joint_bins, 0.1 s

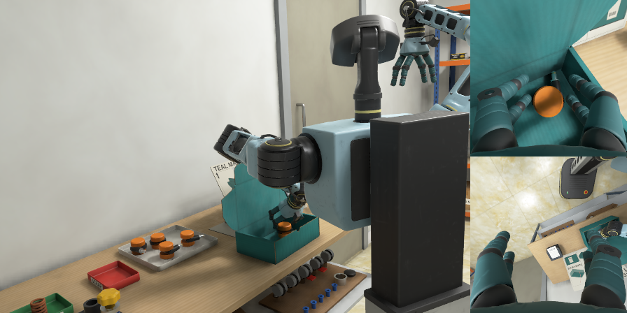R joints 21 142 9 91 -35 115 98, 284 -381 540, 0 0 -100, 0 100 0, 112, tips 19 -66 131, 19 66 131, -19 66 131, -19 -66 131. L joints 95 4 -128 97 -140 65 29, 528 -8 63, 71 0 -71, 0 -100 0, 58, tips 19 37 131, 19 -37 131, -19 -37 131, -19 37 131. Torso joints 709. Base. Camera -727 651 607, 91 -36 -20, -38 -92 -7

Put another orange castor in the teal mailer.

128 128 128 128 128 128 128 255 128 128 128 128 128 128 128 128 128 128 128 128 132 130 130 132 131 130 127 134 128 128 128 128 128 128 128 128 128 128 129 128 128 128 128 128
